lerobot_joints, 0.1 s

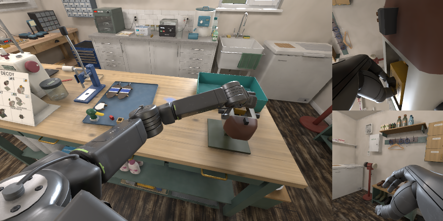R joints -16 37 19 132 -2 -53 82, 487 -414 1078, 79 8 -61, 45 -76 48, 34, tips 12 16 104, 20 62 105, 5 62 105, -8 33 55, -18 32 50. L joints 68 8 -63 74 -148 54 147, 690 -53 1095, 76 21 -62, -24 97 5, 1, tips 13 -30 105, 13 -48 105, 6 -38 53, -9 -36 47, -18 -35 43. Torso joints 797. Base. Head 27 42. Camera 129 36 1473, 66 34 -68, 45 -89 0
{"right_j1.pos": -15.7, "right_j2.pos": 36.7, "right_j3.pos": 19.1, "right_j4.pos": 131.5, "right_j5.pos": -1.9, "right_j6.pos": -52.8, "right_j7.pos": 81.6, "right_grip.pos": 42, "right_thumb_x.pos": 12.2, "right_thumb_y.pos": 16.0, "right_thumb_z.pos": 104.4, "right_index_x.pos": 20.3, "right_index_y.pos": 62.3, "right_index_z.pos": 104.8, "right_middle_x.pos": 5.3, "right_middle_y.pos": 62.1, "right_middle_z.pos": 105.0, "right_ring_x.pos": -8.3, "right_ring_y.pos": 33.4, "right_ring_z.pos": 55.0, "right_little_x.pos": -18.0, "right_little_y.pos": 32.3, "right_little_z.pos": 49.7, "left_j1.pos": 68.3, "left_j2.pos": 8.4, "left_j3.pos": -62.6, "left_j4.pos": 74.2, "left_j5.pos": -147.8, "left_j6.pos": 53.8, "left_j7.pos": 146.9, "left_grip.pos": 1, "left_thumb_x.pos": 12.8, "left_thumb_y.pos": -29.5, "left_thumb_z.pos": 104.5, "left_index_x.pos": 13.4, "left_index_y.pos": -48.2, "left_index_z.pos": 104.9, "left_middle_x.pos": 5.5, "left_middle_y.pos": -37.8, "left_middle_z.pos": 52.5, "left_ring_x.pos": -8.8, "left_ring_y.pos": -35.9, "left_ring_z.pos": 46.8, "left_little_x.pos": -18.4, "left_little_y.pos": -35.3, "left_little_z.pos": 42.7, "t1.pos": 796.6, "forward.pos": 0.0, "left.pos": 0.0, "turn_left.pos": 0.0, "pan.pos": 26.9, "tilt.pos": 42.4}

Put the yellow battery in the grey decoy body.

{"right_j1.pos": -15.7, "right_j2.pos": 36.7, "right_j3.pos": 19.1, "right_j4.pos": 131.6, "right_j5.pos": -2.0, "right_j6.pos": -52.8, "right_j7.pos": 81.6, "right_grip.pos": 42, "right_thumb_x.pos": 12.0, "right_thumb_y.pos": 15.4, "right_thumb_z.pos": 104.4, "right_index_x.pos": 20.2, "right_index_y.pos": 62.3, "right_index_z.pos": 104.8, "right_middle_x.pos": 6.1, "right_middle_y.pos": 62.4, "right_middle_z.pos": 105.0, "right_ring_x.pos": -8.4, "right_ring_y.pos": 33.4, "right_ring_z.pos": 55.1, "right_little_x.pos": -17.4, "right_little_y.pos": 32.2, "right_little_z.pos": 48.8, "left_j1.pos": 67.8, "left_j2.pos": 8.6, "left_j3.pos": -62.6, "left_j4.pos": 74.3, "left_j5.pos": -148.2, "left_j6.pos": 53.3, "left_j7.pos": 146.9, "left_grip.pos": 0, "left_thumb_x.pos": 13.5, "left_thumb_y.pos": -51.5, "left_thumb_z.pos": 95.6, "left_index_x.pos": 17.0, "left_index_y.pos": -27.4, "left_index_z.pos": 94.8, "left_middle_x.pos": 5.5, "left_middle_y.pos": -37.9, "left_middle_z.pos": 52.5, "left_ring_x.pos": -8.5, "left_ring_y.pos": -35.6, "left_ring_z.pos": 46.9, "left_little_x.pos": -18.0, "left_little_y.pos": -35.4, "left_little_z.pos": 42.8, "t1.pos": 796.6, "forward.pos": 0.0, "left.pos": 0.0, "turn_left.pos": 0.0, "pan.pos": 26.9, "tilt.pos": 42.4}
